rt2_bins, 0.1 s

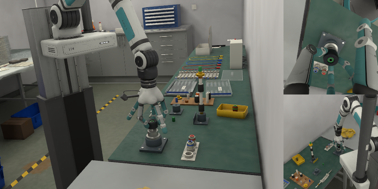R 602 22 104, 0 0 -100, -1 100 0, 38, tips 0 -27 146, 103 -33 138, 16 22 146, -15 22 146, -102 -33 138. Base. Camera 1376 -653 553, -74 60 -31, 66 75 -9

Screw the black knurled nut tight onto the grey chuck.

0 128 128 128 128 128 87 218 128 128 128 128 128 128 128 128 128 128 128 128 128 128 128 128 128 128
